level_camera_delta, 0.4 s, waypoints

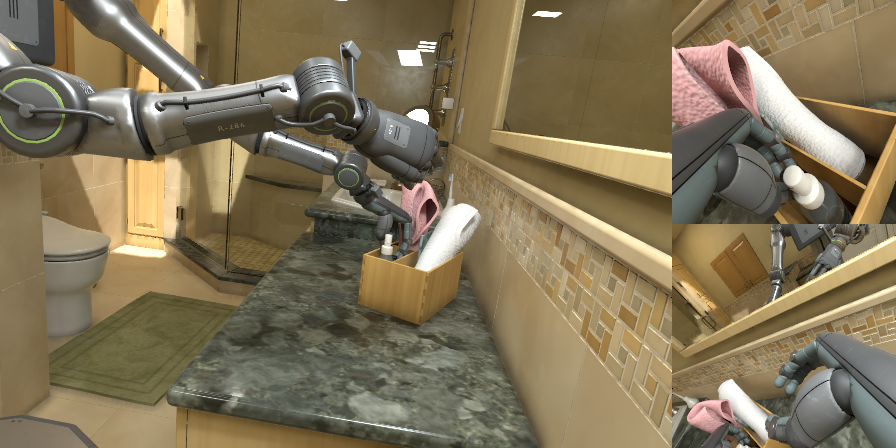R 123 70 806, 13 43 89, 98 7 -18, 36, tips 18 29 148, 28 82 149, 8 82 149, -12 48 79, -25 47 71. L 179 339 1134, 10 99 -6, -89 6 -46, 10, tips 18 -42 148, 28 -69 149, 7 -70 149, -12 -51 67, -26 -50 60. Camera 453, 2 23 97, 99 -10 0

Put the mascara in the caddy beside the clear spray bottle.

R500500500500500500499t500500500i500500500m500500500r500500499l500500500 L499503500500501500501t500502500i500496500m500497500r500503509l502504506
